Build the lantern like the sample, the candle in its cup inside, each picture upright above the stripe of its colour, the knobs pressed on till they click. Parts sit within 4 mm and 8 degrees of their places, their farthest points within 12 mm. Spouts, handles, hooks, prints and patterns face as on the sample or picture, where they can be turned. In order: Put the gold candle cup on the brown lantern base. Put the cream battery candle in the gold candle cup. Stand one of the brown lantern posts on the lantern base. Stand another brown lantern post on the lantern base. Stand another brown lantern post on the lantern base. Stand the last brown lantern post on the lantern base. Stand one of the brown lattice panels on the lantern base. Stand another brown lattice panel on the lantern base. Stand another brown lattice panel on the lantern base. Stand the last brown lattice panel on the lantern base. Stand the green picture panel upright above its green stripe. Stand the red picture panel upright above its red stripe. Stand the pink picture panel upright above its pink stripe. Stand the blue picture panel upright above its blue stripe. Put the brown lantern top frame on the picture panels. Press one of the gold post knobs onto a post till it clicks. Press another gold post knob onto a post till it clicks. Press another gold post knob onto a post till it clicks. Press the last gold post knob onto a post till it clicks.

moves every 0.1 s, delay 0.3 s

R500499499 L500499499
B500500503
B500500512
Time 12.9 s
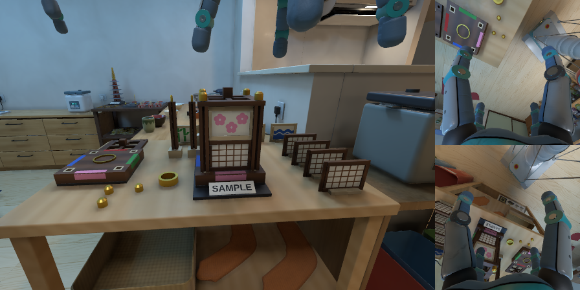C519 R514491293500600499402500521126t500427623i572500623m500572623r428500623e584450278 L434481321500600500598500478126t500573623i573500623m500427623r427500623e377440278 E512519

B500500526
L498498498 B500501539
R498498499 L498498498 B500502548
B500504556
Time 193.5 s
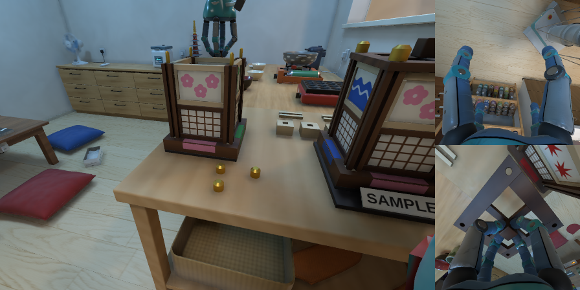C530 R500508399498600500403499524015t500487622i515500622m500516622r486500623e548461344 L381474210499600500576500565126t500573623i573500623m500427623r427500623e390440140 E459530

R494487447e526489498
R493493445e523493497
R493497445e516496498
R494502450e512497498
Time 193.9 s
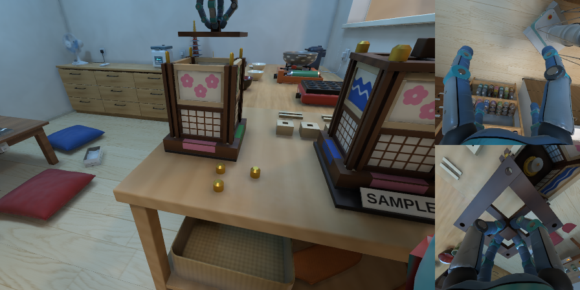C530 R498493384499600500403499524015t500487622i515500622m500516622r486500623e558453344 L381474210499600500576500565126t500573623i573500623m500427623r427500623e390440140 E459530

R495506458
R497509474
R499511489
R500507497
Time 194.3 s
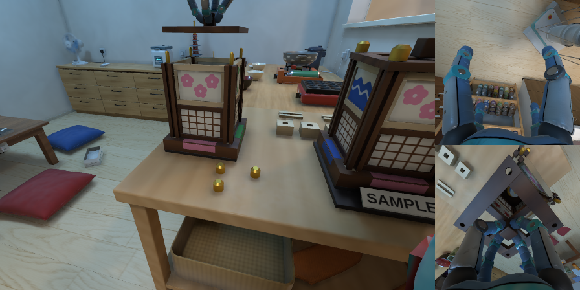C530 R496492362499600500403499524015t500487622i515500622m500516622r486500623e566451343 L381474210500600500576500565126t500573623i573500623m500427623r427500623e390440140 E459530

hold
hold
hold
R501500500501499500500
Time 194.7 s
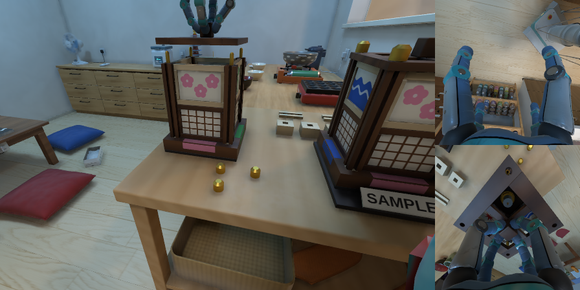C530 R495496354499600500403499524015t500487622i515500622m500516622r486500623e567452343 L381474210499600500576500565126t500573623i573500623m500427623r427500623e390440140 E459530

R501502500
R501503500
R501503500
R501503499
R501503499
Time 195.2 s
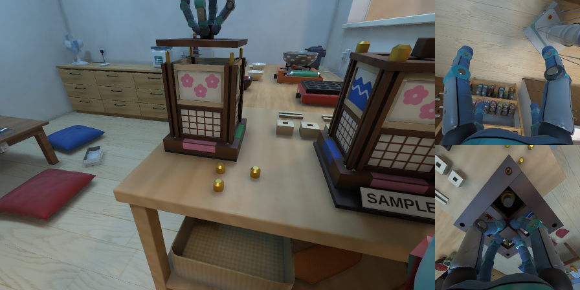C530 R495497355499600501403499523015t500487622i515500622m500516622r486500623e567452343 L381474210499600500576500565126t500573623i573500623m500427623r427500623e390440140 E459530

R500504500
R500504500
R500504499
R501503499
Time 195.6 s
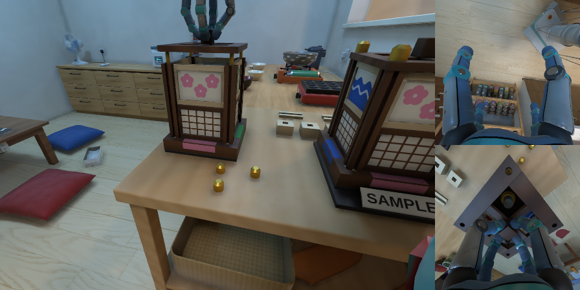C530 R495499355499600501403499523015t500487622i515500622m500516622r486500623e568453343 L381474210499600500576500565126t500573623i573500623m500427623r427500623e390440140 E459530

R501503499
R501503499t500524484m499465473
R500504499
R500503500m499465473
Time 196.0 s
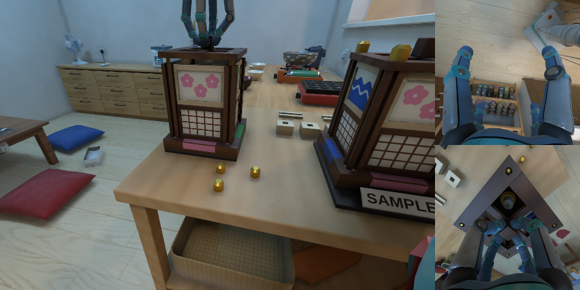C530 R495502355499600501403499523015t500487622i515500622m500516622r486500623e568454343 L381474210499600500576500565126t500573623i573500623m500427623r427500623e390440140 E459530

R500501500m499465473
R501500499m499465473
Rm499465473
Rm499465472
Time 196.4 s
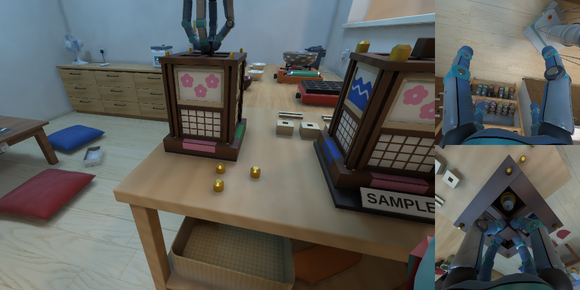C530 R495504355499600501403499523015t500487622i515500622m500516622r486500623e568455343 L381474210499600500576500565126t500573623i573500623m500427623r427500623e390440140 E459530

Rt500519488i473500481m499472481r529500480
Rt500507497i490500495m500489495r511500495
R501501499t500499500i501500500m500501500r499500500
Rt500498500i502500500m500502500r498500500
R501499500t500497500i503500500m500503500r497500500
R500494500t500496500i504500500m500503500r497500500
R500486499t500494500i505500500m500505500r494500500
R501473499m500503500r495500500
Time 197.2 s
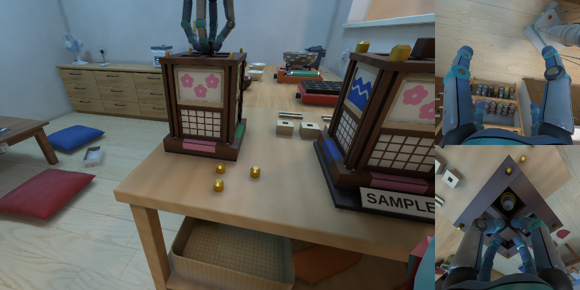C530 R495504355499600501403499523020t500485623i517500623m500518623r483500623e568455343 L381474210499600500576500565126t500573623i573500623m500427623r427500623e390440140 E459530

R505464500500499500500
R521472503499495501500
R538487506499493501500t500503500i497500500m500496500r503500500
R546506507499493501500t500506498i491500497m500491497r510500496
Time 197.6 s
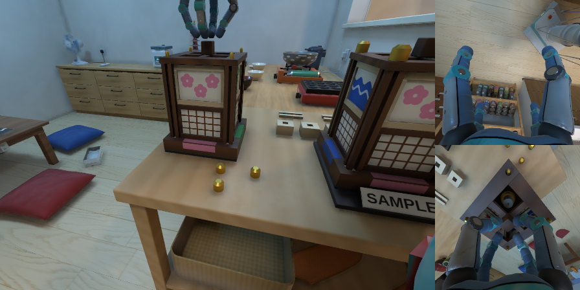C530 R495496355499600501403499523030t500479623i522500623m500522623r479500623e568453343 L381474210499600500576500565126t500573623i573500623m500427623r427500623e390440140 E459530

R547519507498493501500t500502500i498500500m500497500r503500500
R546526507498494501500t500506498i491500497m500491496r510500496
R545528507499495501500t500513494i482500490m500481490r519500490
R545528507499495501500t500501500i497500499m500497499r503500499
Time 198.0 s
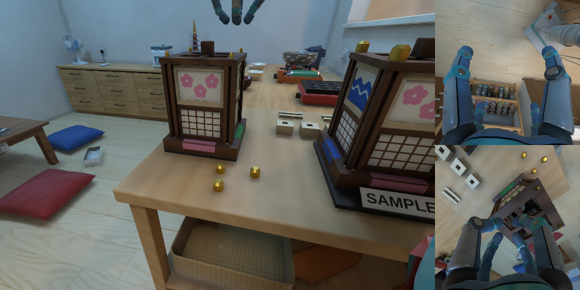C530 R511494357497600499401497513022t500482622i518500622m500518622r483500622e580451340 L381474210499600500576500565126t500573623i573500623m500427623r427500623e390440140 E459530

R545528507499495501500t500495503i506500504m500507504r493500504
R545528507499495500500i511500506
R545528507499495500500
R545527507499495501500
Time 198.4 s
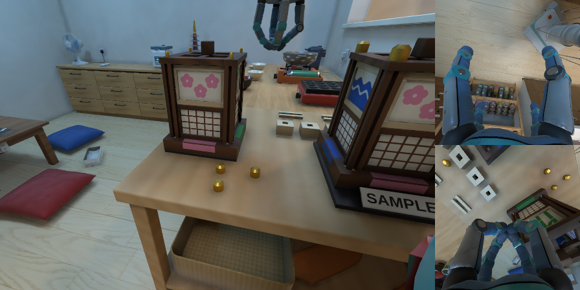C530 R531507361496600497400496505007t500489620i509500618m500509618r492500618e597452332 L381474210500600500576500565126t500573623i573500623m500427623r427500623e390440140 E459530

R545528507499495501500
R545528507499495501500r499500500
R545528507499495501500
R544529507498494501500
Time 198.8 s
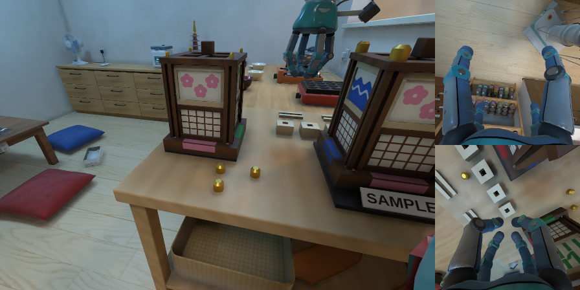C530 R550519365495600495400494498023t500482623i518500623m500518623r482500623e608451324 L381474210499600500576500565126t500573623i573500623m500427623r427500623e390440140 E459530

R542529507498493501500
R537529506499495500500
R529528504500496500500
R516522502
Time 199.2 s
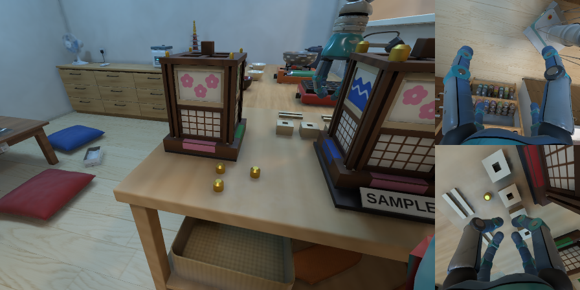C530 R569533368493599492401493490023t500482623i518500623m500518623r482500623e613449319 L381474210499600500576500565126t500573623i573500623m500427623r427500623e390440140 E459530

R506514500
R501507499
hold
hold
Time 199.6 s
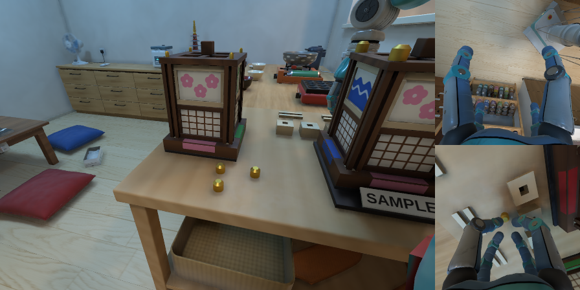C530 R579544370493599491401492485023t500482623i518500623m500518623r482500623e613452320 L381474210499600500576500565126t500573623i573500623m500427623r427500623e390440140 E459530

hold
R500507500
R500514500
R501515500
R501511500t500505500i496500500m500496500r505500500
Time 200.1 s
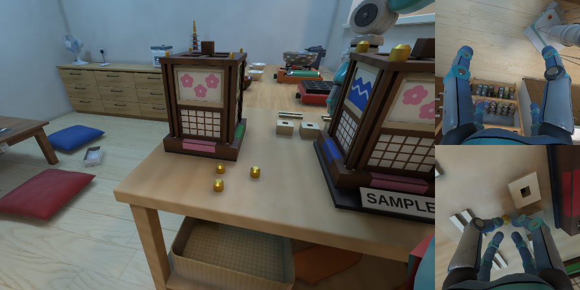C530 R580545370493599491401492485023t500482623i518500623m500518623r482500623e612452321 L381474210499600500576500565126t500573623i573500623m500427623r427500623e390440140 E459530

R500506499t500506500i495500500m500495500
R500502500t500506500i495500500m500495500r506500500
Rt500506500i495500500m500494500r506500500
Rt500502499i499500499m500498499r502500499
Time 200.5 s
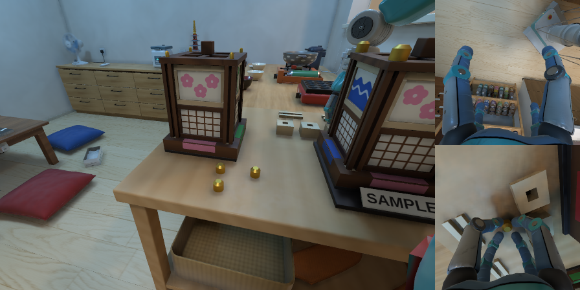C530 R580551370493599491401492485022t500482624i518500623m500518623r482500623e611455323 L381474210499600500576500565126t500573623i573500623m500427623r427500623e390440140 E459530

Rt500516490i478500487m500477486r522500486
Rt500528478i463500467m500462466r538500466
Rt500535467i457500451m500456449r543500449
R500493499t500533469i458500453m500457451r543500452
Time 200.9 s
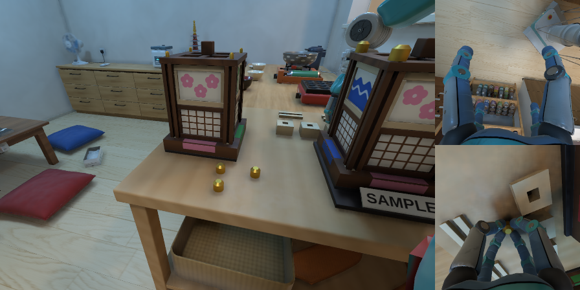C530 R579552370493599491401492485015t500487625i515500624m500515624r486500624e611456323 L381474210499600500576500565126t500573623i573500623m500427623r427500623e390440140 E459530

R499486499m500457452r542500452
R493476499i459500455r542500453
R486467499
R476462499
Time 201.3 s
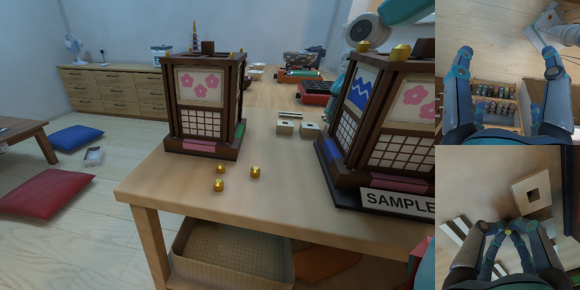C530 R579552370493599491401492485010t500489622i512500622m500513622r488500622e611455323 L381474210499600500576500565126t500573623i573500623m500427623r427500623e390440140 E459530

R466461498
R461464498
R459467498
R458468498
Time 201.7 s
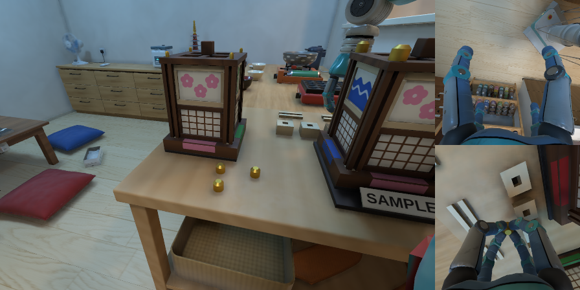C530 R573539369493599491401492485010t500489622i512500622m500513622r488500622e612451320 L381474210499600500576500565126t500573623i573500623m500427623r427500623e390440140 E459530

R456469498e484502515
R456469498e481500516
R456468498
R457469498
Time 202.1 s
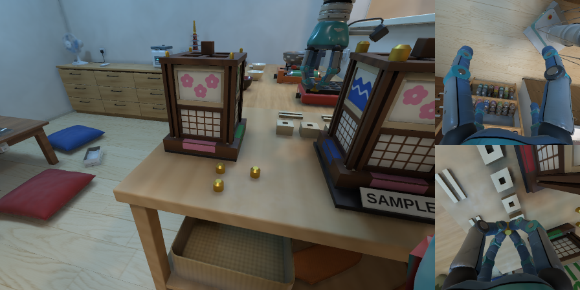C530 R556524368494599491401492485010t500489622i512500622m500513622r488500622e609452323 L381474210499600500576500565126t500573623i573500623m500427623r427500623e390440140 E459530

R457469498
R457470498
R457471497
R459477498
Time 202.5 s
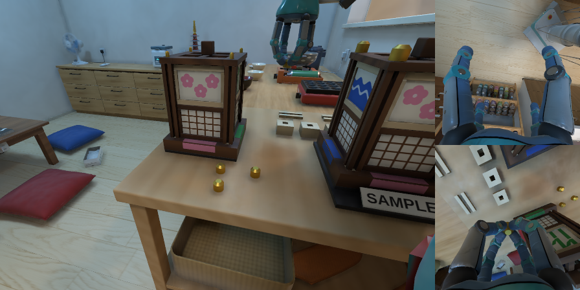C530 R537511367494599491401493485010t500489622i512500622m500513622r488500622e600452331 L381474210499600500576500565126t500573623i573500623m500427623r427500623e390440140 E459530

R464484498
R478496498
R492506499
R500506499
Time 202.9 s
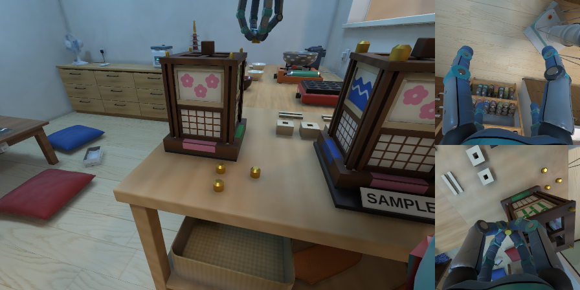C530 R518499366494599491401493484010t500489622i512500622m500513622r488500622e586452338 L381474210499600500576500565126t500573623i573500623m500427623r427500623e390440140 E459530

hold
hold
hold
R501499500
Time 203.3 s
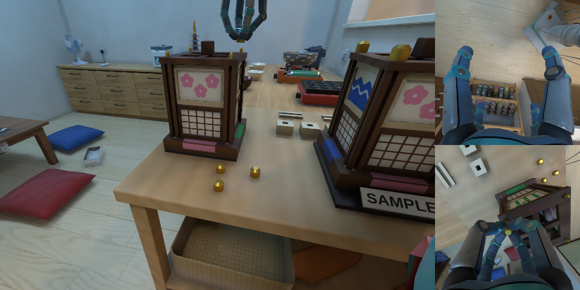C530 R512500366494599491401493484010t500489622i512500622m500513622r488500622e581453340 L381474210499600500576500565126t500573623i573500623m500427623r427500623e390440140 E459530

R501501499501500500500
R502502499
R502503499501500501500
R501503499
R500503499
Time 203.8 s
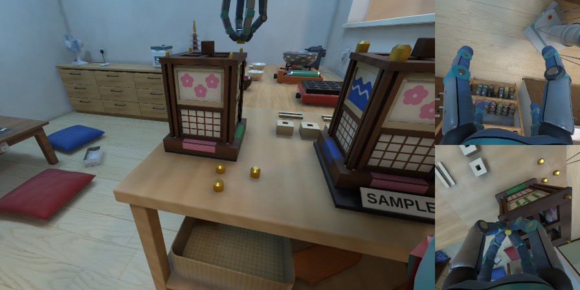C530 R512500366494599491402493484010t500489622i512500622m500513622r488500622e582454340 L381474210499600500576500565126t500573623i573500623m500427623r427500623e390440140 E459530

R500504500
R500504500
R501504499
R501504499
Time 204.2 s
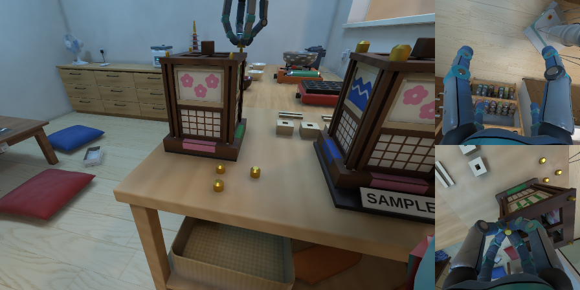C530 R512502366493599492402492484010t500489622i512500622m500513622r488500622e583454340 L381474210499600500576500565126t500573623i573500623m500427623r427500623e390440140 E459530

R500504499
R500505500
R501507500
R501509500
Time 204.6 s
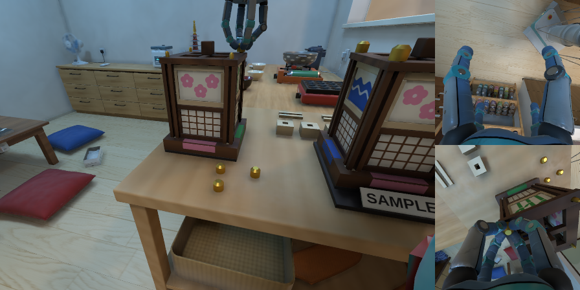C530 R512504366493599492402492484010t500490622i512500622m500513622r488500622e583455340 L381474210499600500576500565126t500573623i573500623m500427623r427500623e390440140 E459530

R501511499t500532472i459501456r542501454
R501509499t500531471i459500455r542500453
R501506500
R501504500
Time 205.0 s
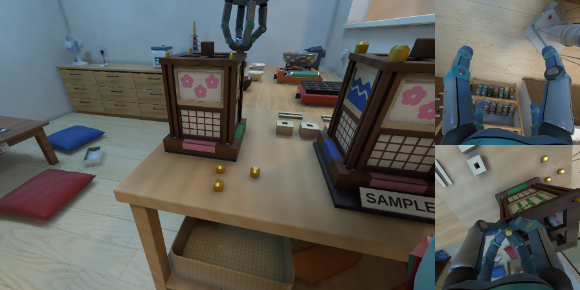C530 R512505366492599493402491484010t500491621i512500621m500514622r489500622e583455340 L381474210499600500576500565126t500573623i573500623m500427623r427500623e390440141 E459530

R501502500
R501500499
R501500499
hold
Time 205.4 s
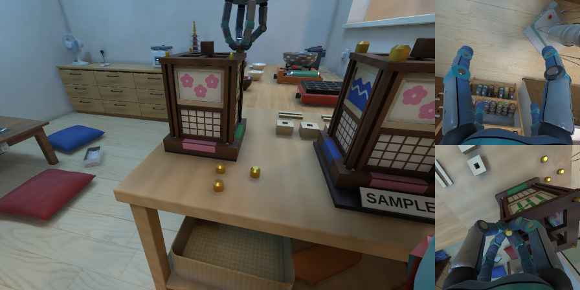C530 R512504366492599493402491484010t500491621i512500621m500514623r489500622e583455340 L381474210499600500576500565126t500573623i573500623m500427623r427500623e390440140 E459530

hold
Rt500524482i466500472m500463470r534500471
Rt500508496i488500494m500487494r512500494
Rt500499500i501500500m500501500r499500500
Rt500498500i502500500m500502500r498500500
hold
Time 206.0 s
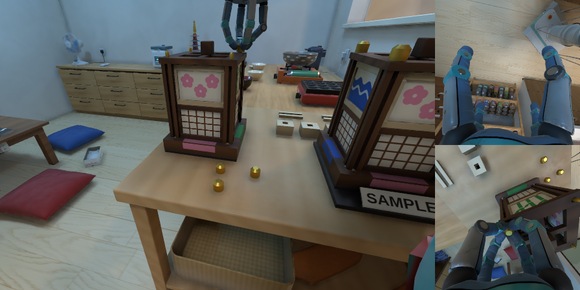C530 R512504366493599492402492484011t500491621i512500621m500515623r488500622e583455340 L381474210499600500576500565126t500573623i573500623m500427623r427500623e390440140 E459530

Rt500500499
R500499500500500499500
R500496499502499498500i499500499m500499499
R499494499504499498500
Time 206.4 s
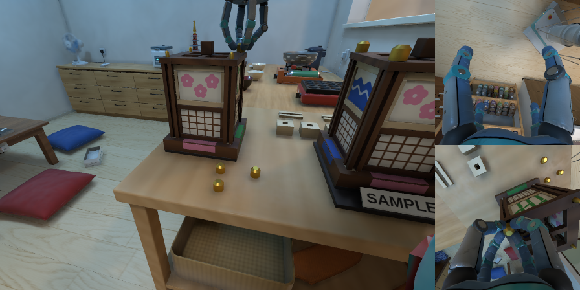C530 R513504366493599492402492484016t500488622i515500622m500517623r486500622e583455340 L381474210499600500576500565126t500573623i573500623m500427623r427500623e390440140 E459530

R499492499504500497500
R500492499504500497500r501500499
R500493499504500498500m500498499
R500493500502500499500
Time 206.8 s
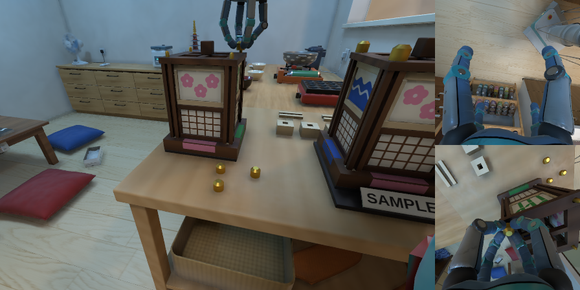C530 R512503366496600496402495483016t500488621i515500622m500517623r485500622e582455340 L381474210499600500576500565126t500573623i573500623m500427623r427500623e390440140 E459530

R500493499i498500499
R500493499r502500499
hold
R501497500r502500500
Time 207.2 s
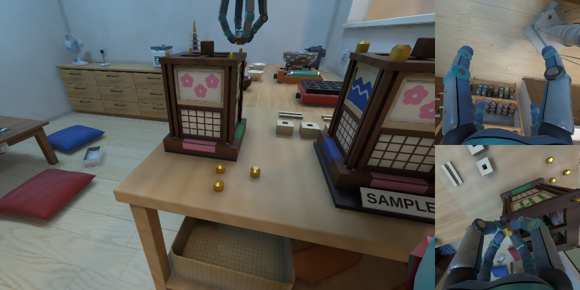C530 R512501366499600500401499483016t500488621i515500622m500517623r485500622e581453340 L381474210499600500576500565126t500573623i573500623m500427623r427500623e390440140 E459530

Rt500498501i500500501m500497499r501500500
Rt500512493i480500489m500477487r521500488
Rt500525481i465500470m500462468r536500469
Rt500531473i459500456m500458455r540500456
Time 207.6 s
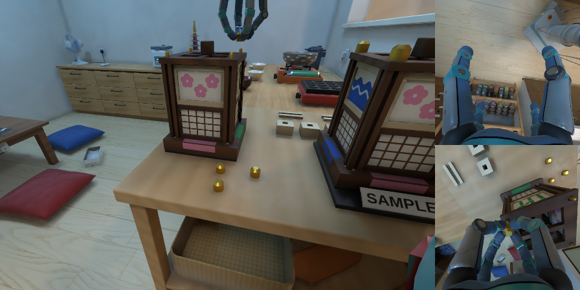C530 R512499366499600500401499483016t500488621i515500621m500517623r486500622e581453340 L381474210499600500576500565126t500573623i573500623m500427623r427500623e390440140 E459530

Rt500528475i461500458m500459456
R500500499t500527476i461500459m500458455r539500458
R500502499t500526477i462500460r538500460
R501504499
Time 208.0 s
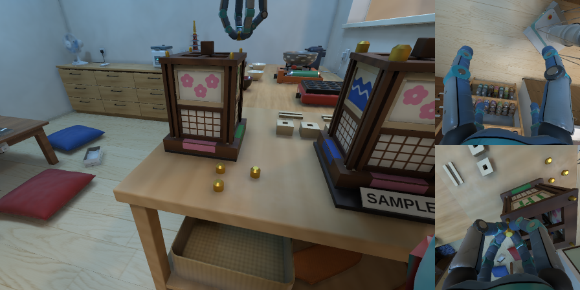C530 R512499366499600500401499483011t500491619i512500620m500515622r489500620e581453340 L381474210499600500576500565126t500573623i573500623m500427623r427500623e390440140 E459530

R501505500e499498500
R501504500
R500503499
R501505499
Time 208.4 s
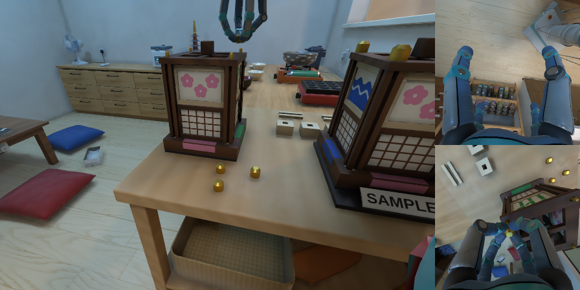C530 R512501366499600499401499483010t500491619i512500620m500515622r489500620e581453340 L381474210499600500576500565126t500573623i573500623m500427623r427500623e390440140 E459530

R501505499
R500504499
R500504499
R500501500
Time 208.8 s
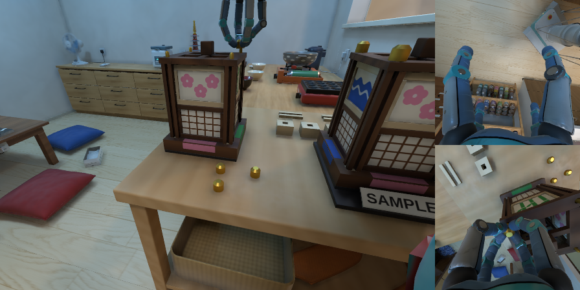C530 R512503366499600499401499483010t500491619i512500620m500515622r489500620e581453340 L381474210499600500576500565126t500573623i573500623m500427623r427500623e390440140 E459530

R500496500
R500494500
R500493499
R501492499t500526478i462501461m500458454r538501460
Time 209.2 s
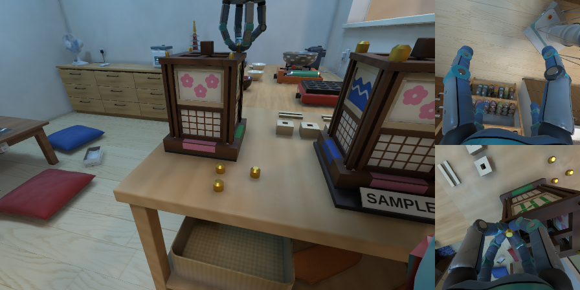C530 R512505366499600499401499483010t500491619i512500620m500515622r489500620e581454340 L381474210499600500576500565126t500573623i573500623m500427623r427500623e390440140 E459530

R501492499
R500493500i462501460r538501460
R500493500i462501460r538501460
R500493499i462501460m500458453r538501460
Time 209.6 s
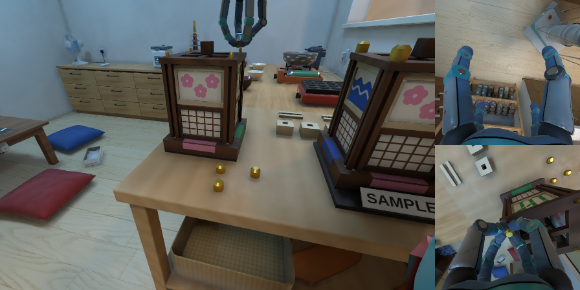C530 R512502366499600500401499483010t500491619i512500620m500515622r489500620e581453340 L381474210499600500576500565126t500573623i573500623m500427623r427500623e390440140 E459530

R501495499i462501460r538501460
Ri462501460r538501460
Ri462502460r538502460
Ri462502460r538502460
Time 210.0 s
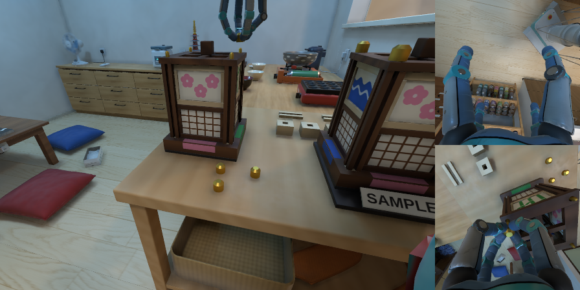C530 R512500365499600500401498483010t500491619i512500620m500515622r489500620e581452340 L381474210499600500576500565126t500573623i573500623m500427623r427500623e390440140 E459530

Ri462502461r538502460
R500501500i462502460r538502460
R500503500i462502460r538502460
R501504499i462502460r538502460
R501504499t500525478i462502460r538502460
R501504500i462502460m500458452r538502460
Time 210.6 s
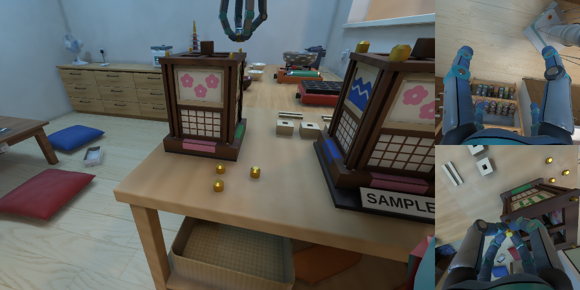C530 R512500366499600500401499483010t500491619i512500620m500515622r489500620e581452340 L381474210499600500576500565126t500573623i573500623m500427623r427500623e390440140 E459530

R500505499i462502461r538502461
R500505499t500525479i462502461r538502461
R500504499i462502461r538502461
R500504500i462502461r538502461
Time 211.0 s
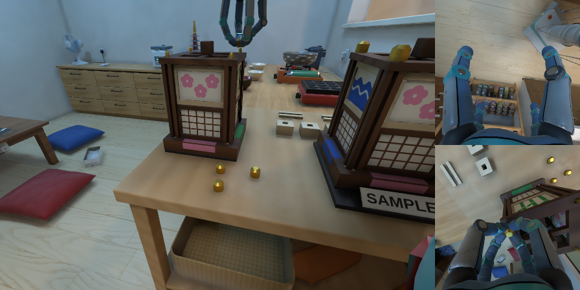C530 R512503366499600500401499483010t500491619i512500620m500515622r489500620e581453340 L381474210499600500576500565126t500573623i573500623m500427623r427500623e390440140 E459530

R500504500i462502461r538502461
R501501499i462502461r538502461
R501498499i462502461m500458452r538502461
R500496500i462502461r538502461
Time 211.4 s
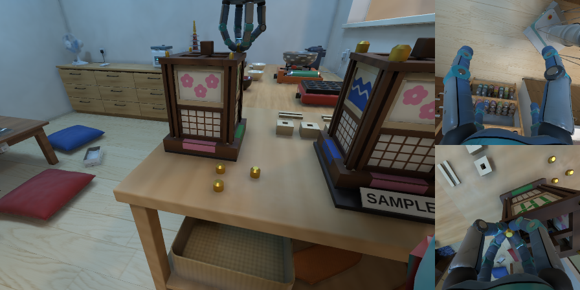C530 R512505366499600500401498483010t500491619i512500620m500515621r489500620e581454340 L381474210499600500576500565126t500573623i573500623m500427623r427500623e390440140 E459530

R500494500i462502461r538502461
R500492499i462502460r538502460
R501492499i462502461r538502461
R501493500i462502461r538502461
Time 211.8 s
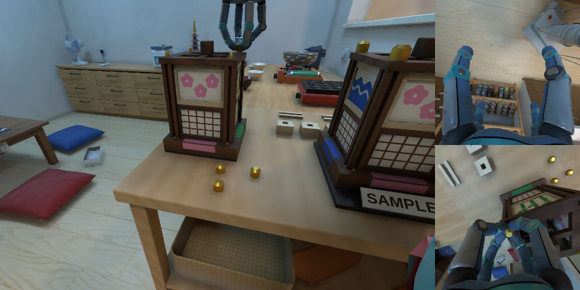C530 R512504366499600499401499483010t500491619i512500620m500515621r489500620e581454340 L381474210499600500576500565126t500573623i573500623m500427623r427500623e390440140 E459530

R501493500i462503461r538503461
R500493499i462503461r538503461
R500493499t500525480i462503461r538503461
R500495500i462503461r538503461
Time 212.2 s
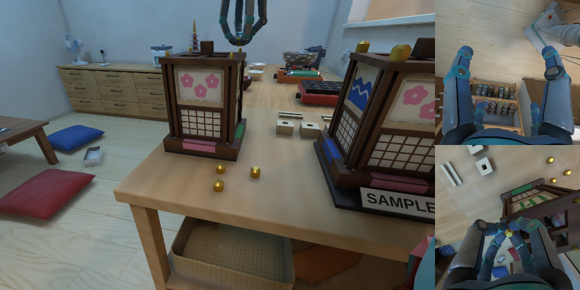C530 R512502366499600500401499483010t500491619i512500620m500515621r489500620e581453340 L381474210499600500576500565126t500573623i573500623m500427623r427500623e390440140 E459530

R501497500i462503461m500458451r538503461
Ri462503461r538503461
Ri462503461r538503461
Ri462503461r538503461
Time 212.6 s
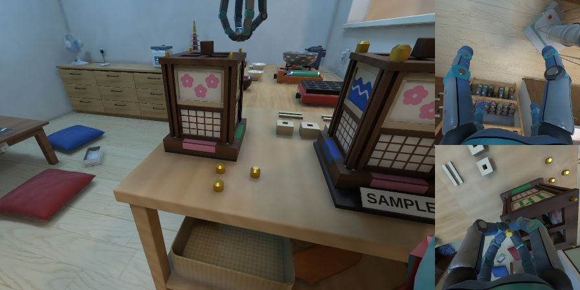C530 R512500366499600500401499483010t500491620i512500620m500515621r489500620e581453340 L381474210499600500576500565126t500573623i573500623m500427623r427500623e390440140 E459530

R501500499500500501500i462503461r538503461
R501501499500500502500i462503461r538503461
R502501500501500502500i462503461r538503461
R502501500501500503500i462503461m500458450r538503461
R501502499i462503461r538503461
R501503499i462503461r538503461
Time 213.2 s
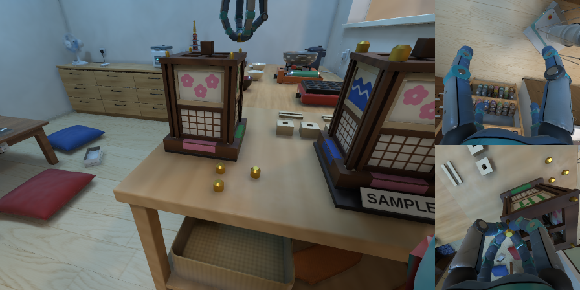C530 R512500366497600499401497483010t500491620i512500620m500515621r489500620e582453340 L381474210499600500576500565126t500573623i573500623m500427623r427500623e390440140 E459530

R501504500i462503461r538503461
R501504500t500524480i462503461r538503461
R500504499i462503461r538503461
R500504499i462503461r538503461
